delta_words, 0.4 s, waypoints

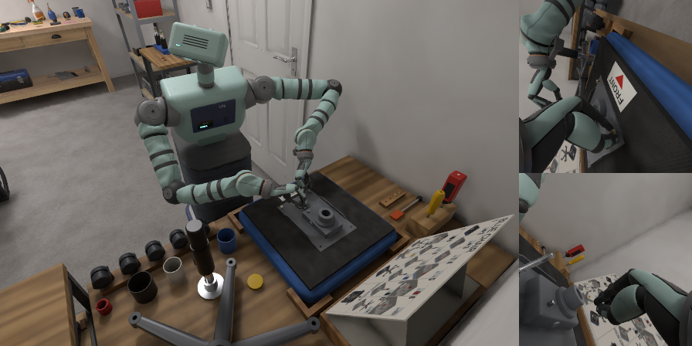R 122 667 633, 63 70 -33, 74 -67 -3, 0, tips 11 36 102, 19 41 105, 3 41 105. L 168 748 801, 41 86 -30, 59 0 80, 1, tips 13 -29 104, 14 -48 105, 5 -37 59. Base. Camera 839, -2 64 77, 100 3 0

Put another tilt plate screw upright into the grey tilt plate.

R right 0 open 1t500500500i499499500m500500500 L up 7 away 1 close 1t501496499i500503499m500500500 B500500500
